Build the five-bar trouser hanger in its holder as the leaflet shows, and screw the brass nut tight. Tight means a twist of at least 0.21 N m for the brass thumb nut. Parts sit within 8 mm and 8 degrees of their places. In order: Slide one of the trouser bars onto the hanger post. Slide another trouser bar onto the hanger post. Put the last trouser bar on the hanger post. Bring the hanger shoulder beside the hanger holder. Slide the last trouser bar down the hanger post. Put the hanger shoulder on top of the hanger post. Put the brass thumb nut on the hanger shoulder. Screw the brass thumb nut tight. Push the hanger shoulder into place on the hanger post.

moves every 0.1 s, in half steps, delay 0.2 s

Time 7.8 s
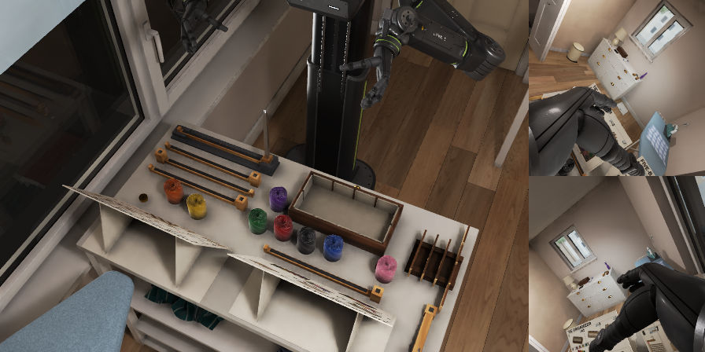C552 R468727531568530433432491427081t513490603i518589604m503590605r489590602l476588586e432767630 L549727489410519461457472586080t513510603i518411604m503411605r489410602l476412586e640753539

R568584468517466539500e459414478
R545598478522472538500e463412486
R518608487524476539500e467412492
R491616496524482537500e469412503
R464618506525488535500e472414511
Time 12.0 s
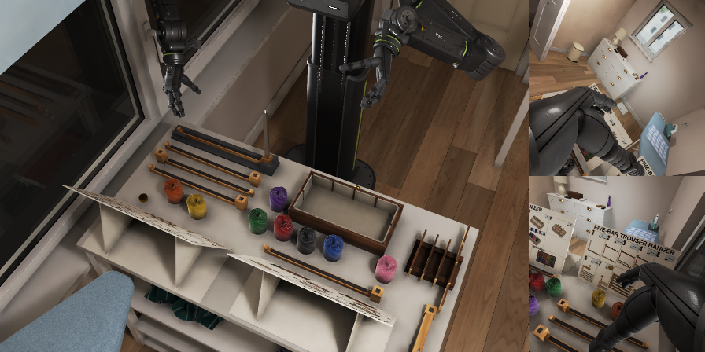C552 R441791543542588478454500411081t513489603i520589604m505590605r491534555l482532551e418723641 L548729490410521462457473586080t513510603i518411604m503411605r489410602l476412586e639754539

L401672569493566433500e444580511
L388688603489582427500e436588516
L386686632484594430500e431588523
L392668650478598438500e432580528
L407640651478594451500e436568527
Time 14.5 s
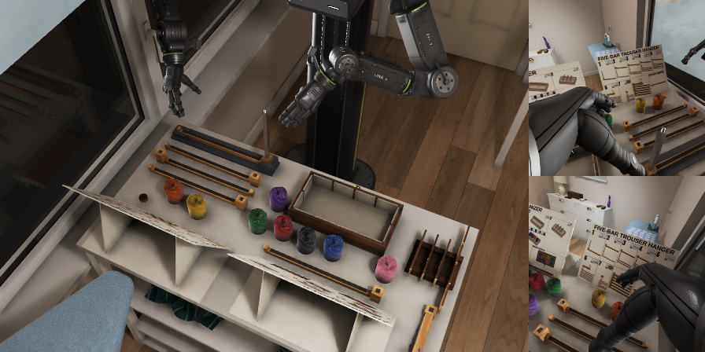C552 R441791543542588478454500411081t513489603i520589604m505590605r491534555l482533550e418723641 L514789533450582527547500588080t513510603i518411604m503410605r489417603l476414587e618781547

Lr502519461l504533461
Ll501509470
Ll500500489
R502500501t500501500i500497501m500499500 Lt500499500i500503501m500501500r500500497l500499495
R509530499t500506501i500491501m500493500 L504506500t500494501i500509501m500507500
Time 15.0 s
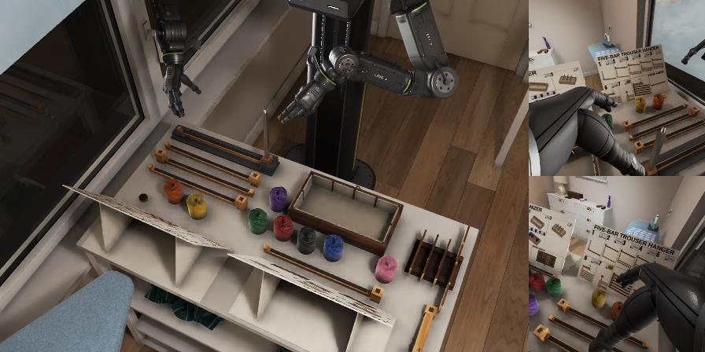C552 R441791543542588478454500411081t513489603i520589604m505590605r491534555l482533550e418723641 L514789533450582527547500588080t513511603i520411604m505411605r492467557l482468553e618781547

R518572498t500511501i500486501m500488500 L505514498497498501500t500489501i500514501m500512500
R527608497t500515501i500488500m500488500 L505516498t500485501i500512500m500512500
R533626498t500513500i500489500m500488500 Lt500487500i500510500m500512500
R535630498499502502500t500512500i500489500m500488500 L504504501500500500500t500488500i500504500m500512500
R537632499t500513500i500489500m500488500e519596467 Lt500494500i500504500m500505500
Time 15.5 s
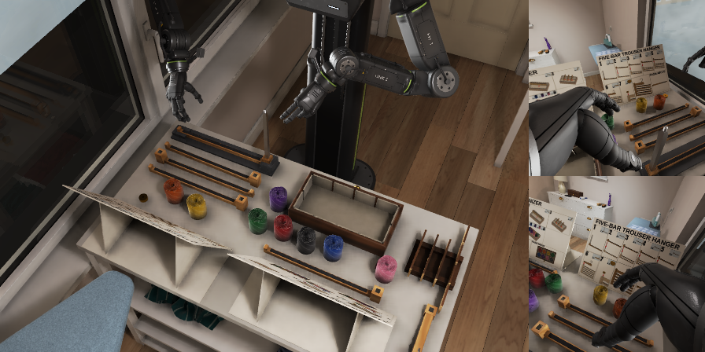C552 R443803543542588479454501411061t513502605i520574605m505577605r491534555l482533550e419731636 L514791532449582526546501589061t513498605i520426605m505423605r492466555l482467550e619782548

R537632499t500512500i500490500m500488500 Lt500496500i500504500m500505500
R539632500t500504500i500495500m500495500 Li500500499m500501500
R538630502t500503500i500497500m500495500 Lt500489499i500504500m500506499r500500499l501500499
R535630503497502501500i500498500m500498500 Lt499500500i500501500m500501500r500499500l501500500
R529624502497504501500t500511498i500493499m500494499r500500499l501500499 Lt500501500i500502500r500500501
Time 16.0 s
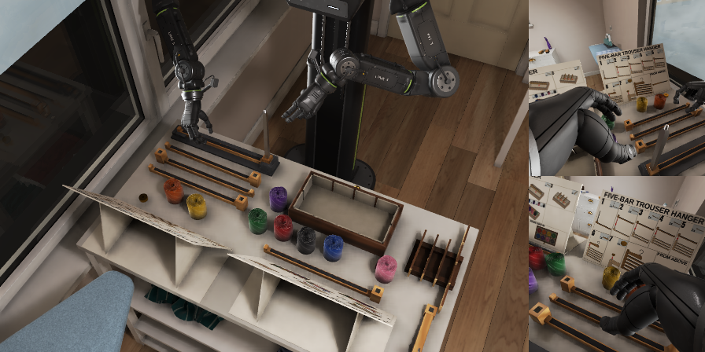C552 R450831542542588479453501412032t513517605i520561606m505562605r491534555l482533550e424752630 L514791532449582526546500589044t513489604i520431605m505432605r492466555l482467550e619782548

R525616503t500502500i500499500m500499500r500500501l501500500 Lr500500501
R516586504r500500501
R509550504r500500501 Lt500501500
hold
R501504503
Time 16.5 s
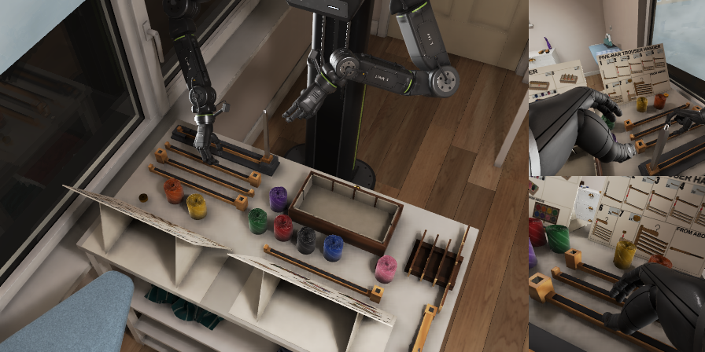C552 R456854542542588477452500412025t513521604i520558605m505559605r491534556l482533550e434770628 L514791532449582526546500589042t513488604i520433605m505433605r492466556l482467550e619782548

hold
hold
R500512500
R500526500
R500534500
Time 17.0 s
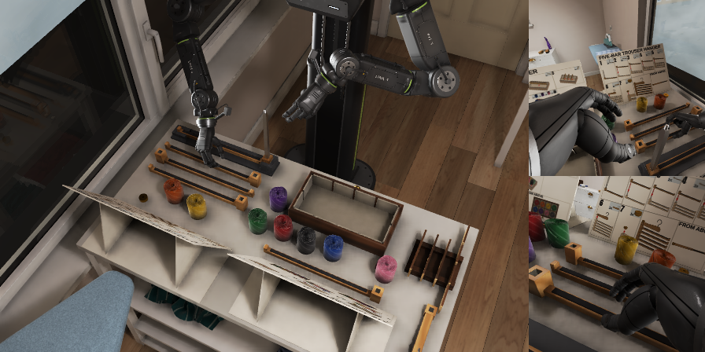C552 R456856542541588477452499412027t513520605i520559606m505559605r491534556l482533550e435771628 L514791532449582526546500589042t513488604i520433605m505433605r492466556l482467550e619782548

R502534501
R502530501
R501528503
R501518503
hold
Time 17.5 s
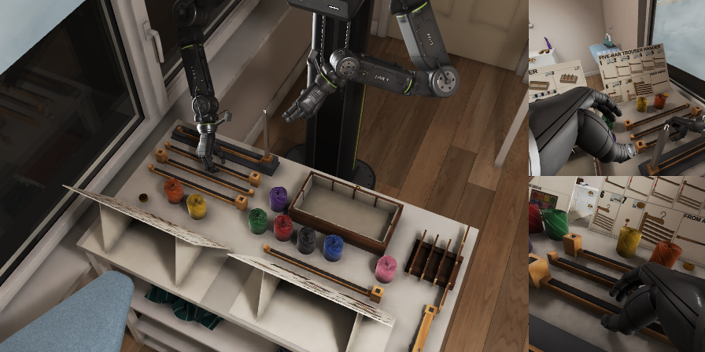C552 R456864541541588477452499412027t513520605i520559606m505559605r491534556l482533550e440776627 L514791532449582526546500589042t513488604i520433605m505433605r492466556l482467550e619782548

hold
hold
Rt500504500i500497500m500498501
Rt500506500i500494500m500496501
Rt500506500
Rt500505500i500494500m499495500
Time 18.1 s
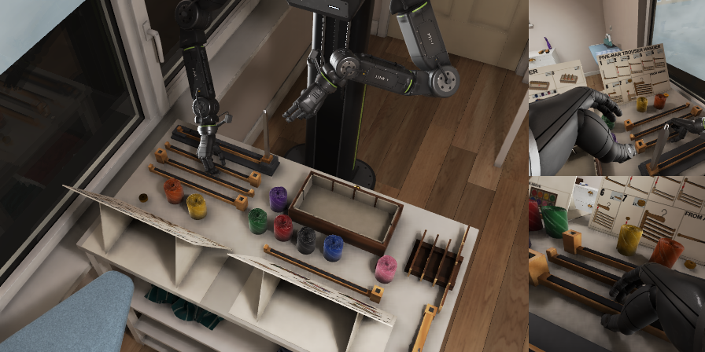C552 R456864541541588477452499412024t513521605i520557606m506559605r491534556l482533550e440776627 L515791532449582526546500589042t513488604i520433605m505433605r492466556l482467550e619782548

R503504503t500499500i500494500m499494500
Rt500498500i500494500
Ri500499500m499494500
Ri500501499m499494499
hold
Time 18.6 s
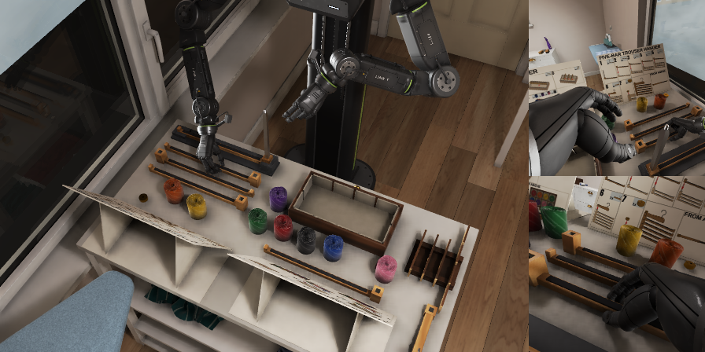C552 R455864541541588476452499412017t513523605i520550606m506554606r491534556l482533550e440776627 L515791532449582526546500589042t513488604i520433605m505433605r492466556l482467550e619782548

Rm500494500
hold
Rm500496500
Rt500508498i500498499m499499499r500500499
Rt501514496i499495498m499496497r500500498l500500498
R503502503t502518494i499493497m499493496r500500497
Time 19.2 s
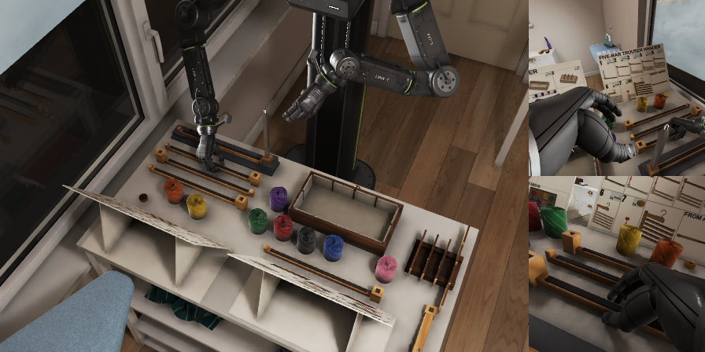C552 R455864541541588477452499412014t513523605i520551605m506550605r492534556l482533550e440776627 L514791532449582526546500589042t513488604i520433605m505433605r492466556l482467550e619782548

R501492503t502516495i499493498
R501478503r500500498l501500498
R501452503t501512497i499494499m500493498r500500498e466462500
R501428503t501510497i499495498m500495498r500500498l501500498
R502404505498502499500m500494498r500500498l500500498
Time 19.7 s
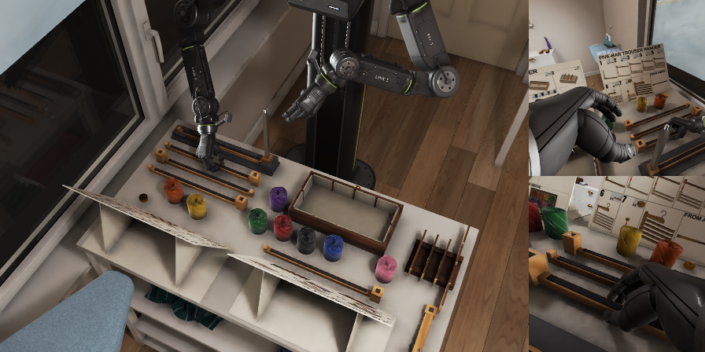C552 R456861541541588477452499412011t513526604i520550605m505550605r492533552l483533547e438774628 L514791532449582526546500589042t513488604i520433605m505433605r492466556l482467550e619782548

R504386506499504497500t501513496i499494498r500500498l500500498
R505376508500504496500t501515495m499493497r500500498l500500498
R505372508498504495500i499493498r500501498
R507370509498504495500t502516495i498492497m499492496l500501499e459420523
R507370509498504495500r500501499l500501499e463420524
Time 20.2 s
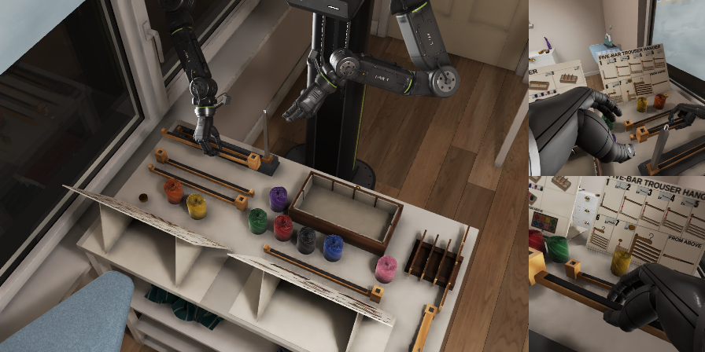C552 R456838542541588475449499414011t512526604i520550605m505550605r492533549l482533544e427759632 L514791532449582526546500589042t513488604i520433605m505433605r492466556l482467550e619782548

R508370512498504495500e469422527
R509370516
R513372522500500496500r500501499l500501499
R518374530
R525380542500496500500
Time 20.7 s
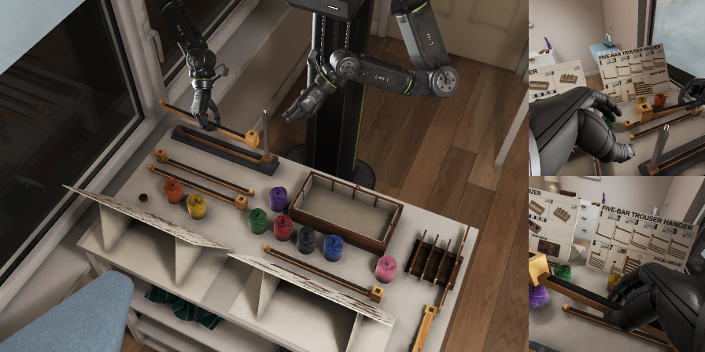C552 R457811544543586472447499415011t513526604i519550605m505550605r492534548l482534543e421743639 L514791532449582526546500589042t513488604i520433605m505433605r492466556l482467550e619782548

R531392553501492503500
R539416562502488505500r499501499
R542444565503488508500
R533470549504490506500
hold
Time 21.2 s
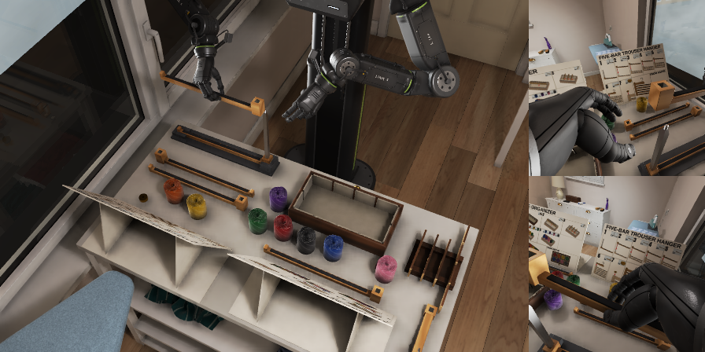C552 R463791555542587475451499413011t513526604i519550605m505550605r491536547l482535543e420733650 L514791533449582526546500589042t513488604i520433605m505433605r492466556l482467550e619782548

hold
R503498503
hold
hold
R506512502500500504500 L485508511
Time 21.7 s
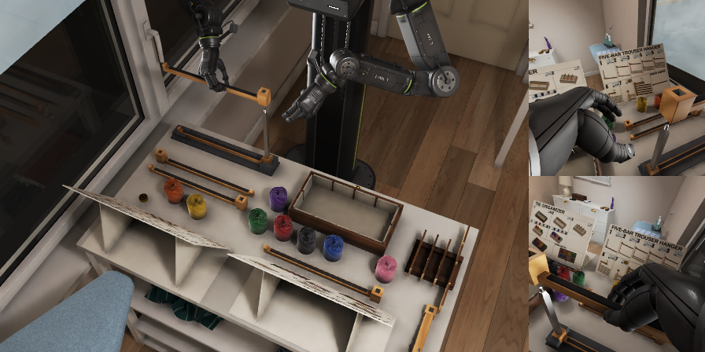C552 R465790558541588477453499412011t513526604i519550605m505550605r491536547l482535543e420732652 L514791532449582526546500589042t513488604i520433605m505433605r492466556l482467550e619782548

R506524500501500509500 L467518520
R504532500501500509500 L454526525
R502528501500500506500 L450528526
R502524501t501515495 L451526527
R503520503 L456520526
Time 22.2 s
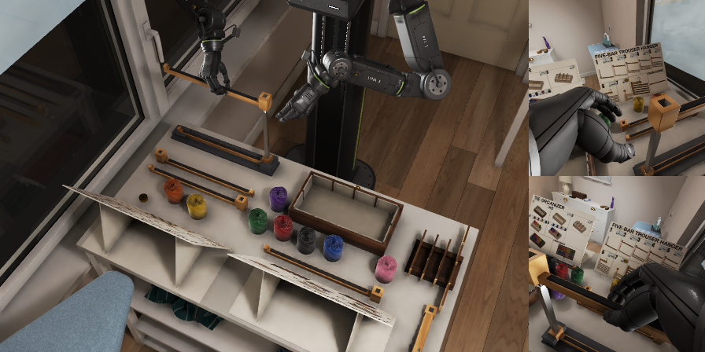C552 R466794558537590478453498412011t513526604i519550605m505550605r491536547l482535543e420735650 L508795536449582526546500589042t513488604i520433605m505433605r492466556l482467550e612786550

R503518503 L464514523
R504518501e499504491 L470508518
R502520501e500504489 L475506516
R502518501 L478504513
R502512501 L480502514
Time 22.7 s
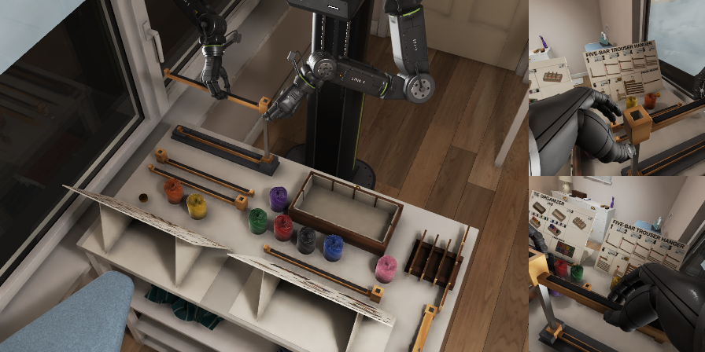C552 R466799558537590477453497412011t512526604i519549605m505550605r491536547l482535543e420736648 L499798540449582526546500589042t513488604i520433605m505433605r492466556l482467550e604790553

R504506501 L481502512
hold
hold
hold
hold
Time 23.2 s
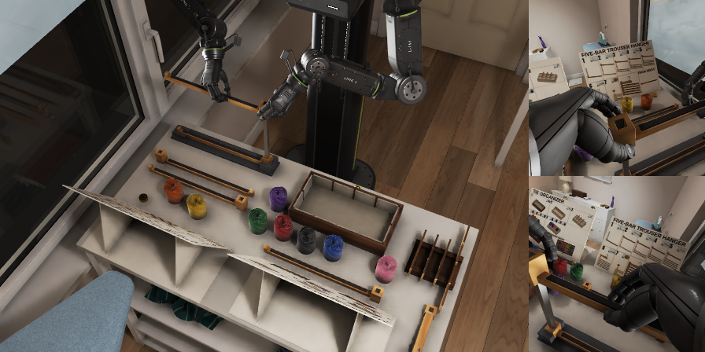C552 R466801558537590478453497412011t512526604i519549605m505550605r491536547l482535543e420737648 L495799542449582526546500589042t513488604i520433605m505433605r492466556l482467550e600792554

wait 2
Lt500495500i500505500m500505500
hold
Lt500495500i500505500m500505500
Lt500496500i500504500m500505500
Lt500496500i500504500m500505500
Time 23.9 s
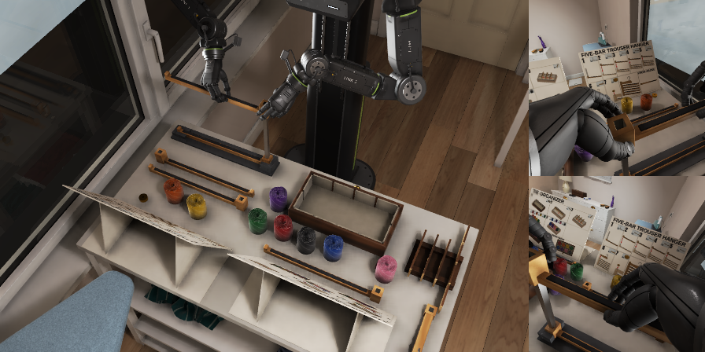C552 R466801558537590478453497412011t512526604i519550605m505550605r491536547l482535543e420737648 L495799542449582526546500589034t513484604i520438605m505438605r492466556l482467550e600792554

Lt500496500i500504500m500505500
Lt500496500i500504500m500505500
Lt500501500i500504500m500501500
Li500504500
Lt500496499i500501500m500502499
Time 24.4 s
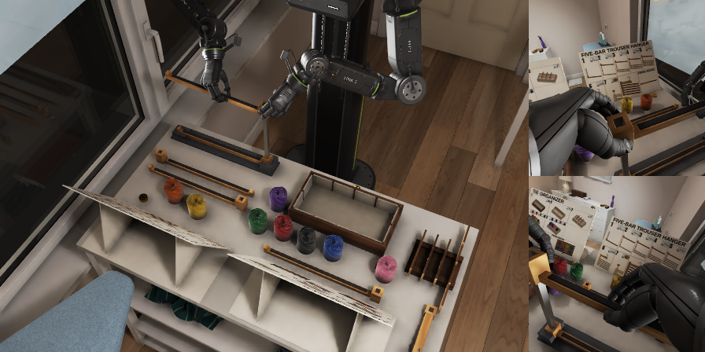C552 R466801558537590478453497412011t512526604i519550605m505549605r491536547l482535543e420737648 L495799542449582526546500589026t513482605i520444605m505443606r492466556l482467550e600792554

Lt501488497i500502499m500505498r500500498l500500499
Lt501481495i499505498m500508497l500500498
R502502501 L501504503t501481495i499507498m500509497r500500497
R502510501 L502512501t501483496l501500498e505498498
R502518501 L504520501r500500498l501500498
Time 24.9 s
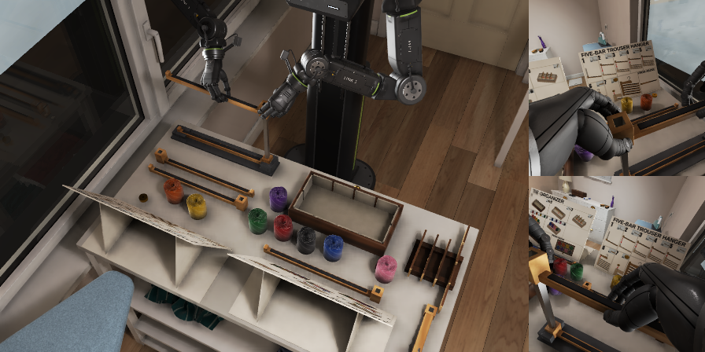C552 R466801558537590478453497412011t512526604i519550605m505549605r491536547l482535543e420737648 L495799542449582526546501589023t513480604i520444605m506444605r492466554l482467548e600792554

R504522501 L504522501r500500498
R504524501t500515495m500493497 L504524501r500500498l500500498
R504524501 L504524501
R502518501 L502520501t502484496r500500498l500500498
R502510501 L502512501
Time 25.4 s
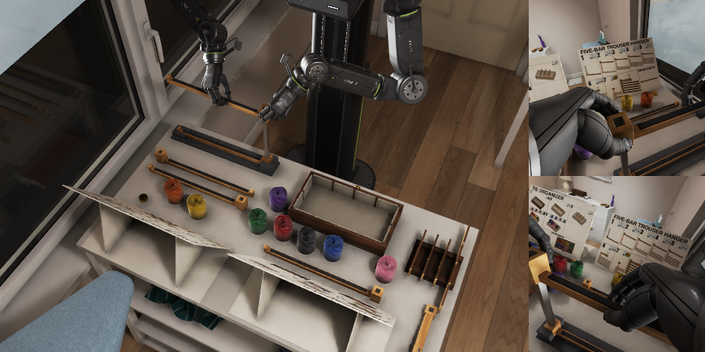C552 R466805558537590478453497412011t512526604i519550605m506549605r491536547l482535543e421739647 L495803542449582526546501589023t513480604i520444605m506444605r492467551l483467546e601792555

Lr500500498l500499498
R504500501
hold
Lr500499499l500499499
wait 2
R504498500
Lr499499499l500499500
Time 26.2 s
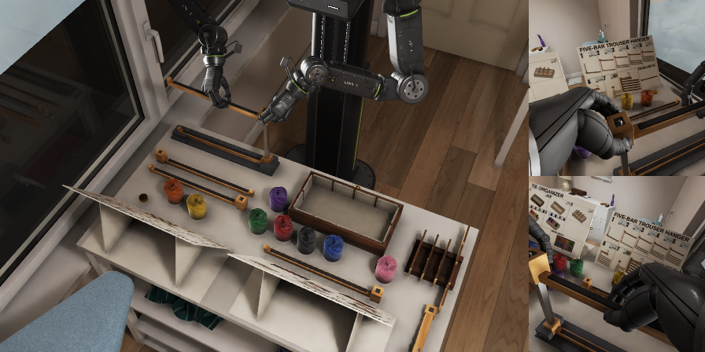C552 R466807558537590478453497412011t512526604i519550605m506549605r491536547l482535543e421740646 L495805542449582526546501589023t513480604i520444605m506444605r492465547l482465543e602792556

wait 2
Rt500508498i500496499m499496499
Rt501500500i500499500m500499500
Rt500499500i500501500m500501500
Rt500499500i500502500m501502500
Rt500499500i500503500m500503500
Rt500498500i500503500m500503500 L504500501
Rt500492500i500509500m500510499r500499503l500499503
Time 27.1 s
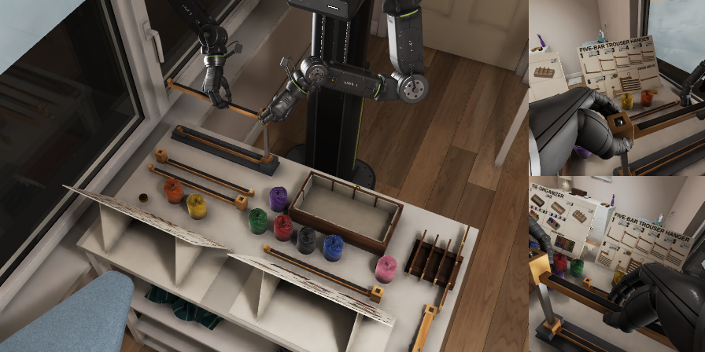C552 R466807558537590478453497412015t512524604i519551605m506552605r491536547l482535543e421740646 L495805542449582526546500589023t513480604i520444605m506444605r491465547l482465543e601792556

Rt501493500i500509500m500509500
Rr500498506l501499505
Rr500500504
Ri501501500r500500502l500500502
Rr500500502l500500501
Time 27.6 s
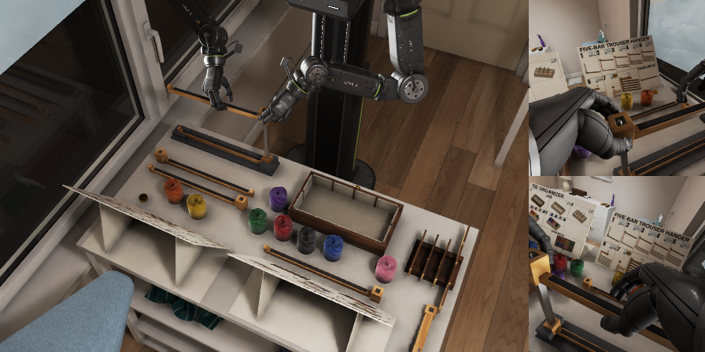C552 R466807558537590478453497412032t512517604i519561605m506562605r491534551l482534547e421740646 L495805542449582526546501589023t513480604i520444605m506444605r491465547l482465543e602792556

R502484501l500500501 L502516501
R502460501 L502550501
R492446486504500506500r500500502l500500501 L502580501
R476450463509500516500 L503596503
R460476442514500525500 L504598501e510508523
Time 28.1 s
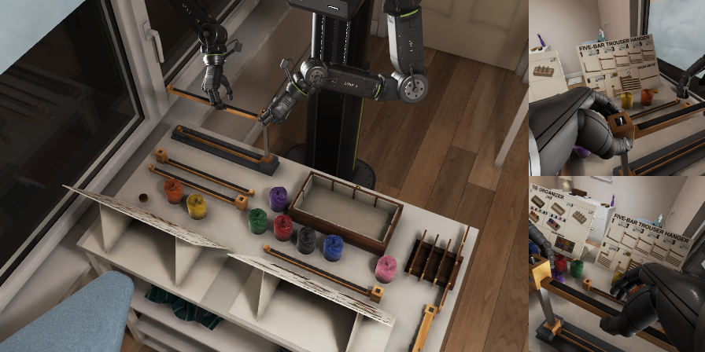C552 R466803558537590478453497412033t513516604i520562605m506562605r491534554l482534549e420738647 L495810542449582526546501589023t513480604i520444605m506444605r491465547l482465543e603793558

R450510434518500532500e497496418 L504600501e505508521
R448542435521500536500 L503600499
R448564444522500538500 L504602501
R452578456521500540500 L504596501
R457588467521502540500 L503590503
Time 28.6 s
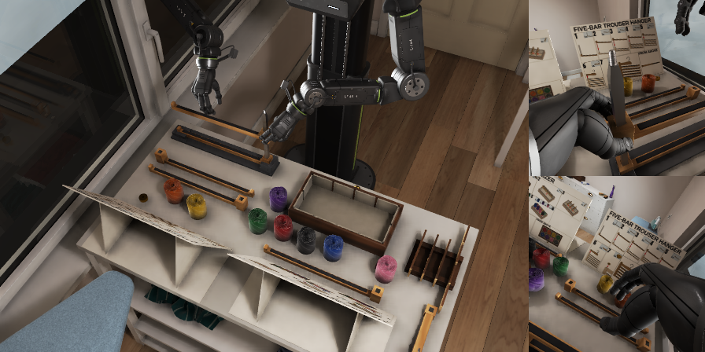C552 R455804546519598489454499411033t513516604i520562605m506562605r491534556l482534549e420738631 L495831542449582526546500589023t513480604i520444605m506444605r491465547l482465543e604795563

R461596474521502540500 L503572503
R464602478519502541500e532544422 L504550501
R471586485515500534500 L504528501
R484552492509500522500
L502504501t500484496r500499500
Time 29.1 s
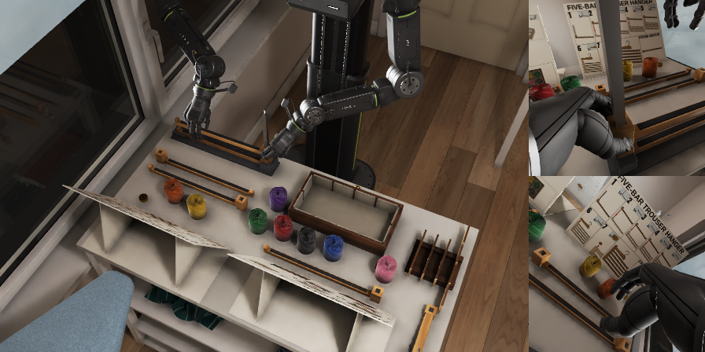C552 R445823540491599505453500412033t513516604i520562605m506562605r491534556l482534549e425746615 L495848542449582526546501589023t513480604i520444605m506444605r491465547l482465543e601797567

hold
R501502503
hold
L502500501
hold
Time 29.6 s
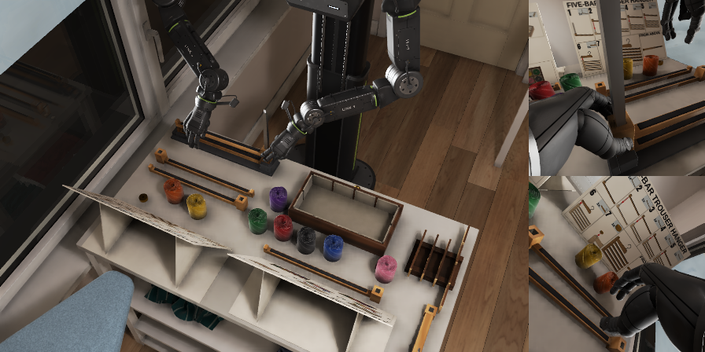C552 R443828539484598507454499411033t513516604i520562605m506562605r491534556l482534549e426747613 L495848542449582526546501589023t514480604i520444605m506444605r491464547l482465543e601797567

L502500501
hold
R502500501502500501500t500502500i500499500m500498500l501499501 Lt499486496i500506498m499508497
R493528497507500511500t500503500m499499500 Lt500494499i500502499m500503499
R483566494512500524500t500508499i499497500m499496499r500500499l501500499 Lt500501500i500499500m500499500
R476596491516500532500t500502500i500498500m500499500r500499500l501500500 Lt500501500
R475610493519500535500t500505499i500498500m500497500r500500499l500500499e560562437 Lt500502500i500498500m500498500
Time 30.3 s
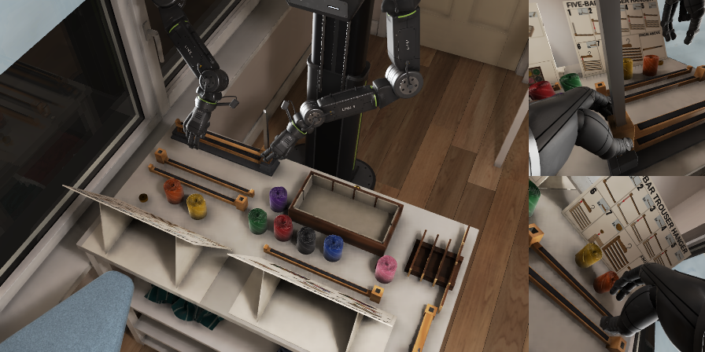C552 R442831539481598509453499411030t513518604i520561605m505561605r491534556l482533550e428750611 L495848542449582526546501589024t513481604i520444605m506444605r491464547l482465543e601797567

R478610496516500532500t500498500m500500501r500500501l500500501e567564442 Lt500502500i500497500m500498500
R484602498513500528500e568562451 L504498501t500504500i500495500m500495500
R492572499m500501500 L522490493t500507500i500492500m500491500r500501504l500500502
R497538501503498510500 L544480480t499505500r500501503l500502504
Rr500500499 L555450474r500502506l501502505
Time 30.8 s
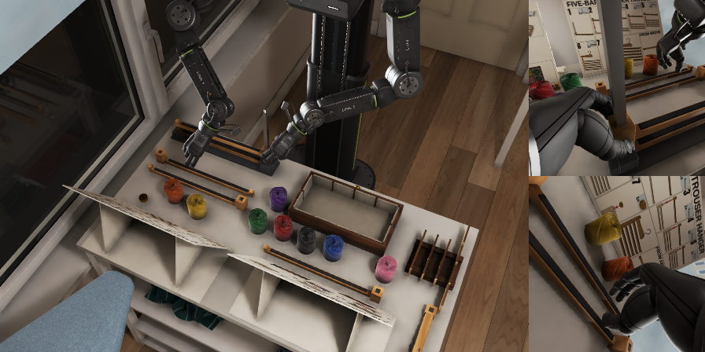C552 R436853538461590521453500412026t513520604i520559605m505559606r491534556l482533550e440763600 L496848542449582526546500589033t513485605i520439605m506440605r491464547l482465543e602797567

Ri500501500 L554420476i500498500r500501504l500501503
R501500503499500502500 L544392480r500501504
L535378486m499500500l500500501e549462454
L530368488l500500501e540460451
L528366489t500499500e534460449
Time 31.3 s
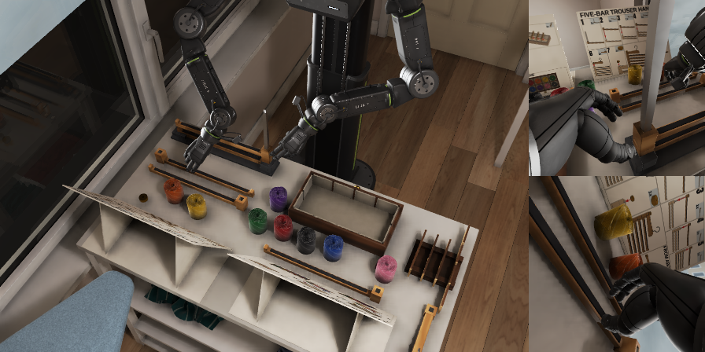C552 R436856538458588521454499411027t513520604i520559605m505559605r491534555l482533550e442764599 L506834537449582526546501589043t513489605i520433605m506433605r492466554l482466548e614791560

L528364489l500500501e528462449
L528364489e522460448
L528364489e516460446
L527368491l501501501e510458446
L519400494
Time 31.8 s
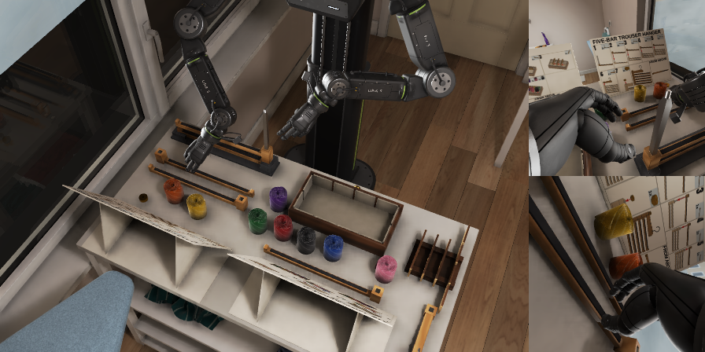C552 R436856538458588521454499411027t513520604i520560605m505559605r491534555l482533550e442764599 L512806534449582526546501589042t513488605i520433605m505433605r492467555l482466549e620783550

L511442498
hold
hold
hold
hold
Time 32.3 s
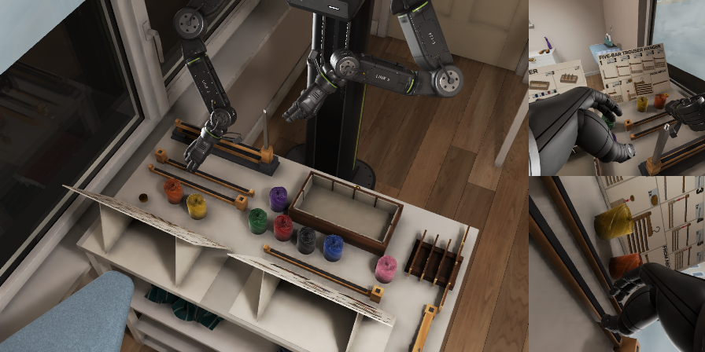C552 R436856538458588521454499411027t513520604i520560605m505559605r491534555l482533550e442764599 L515791532449582526546500589042t513488605i520433605m505433605r492467555l482467550e620778545

hold
hold
R499500502 L499500502
R497500503
L499498504
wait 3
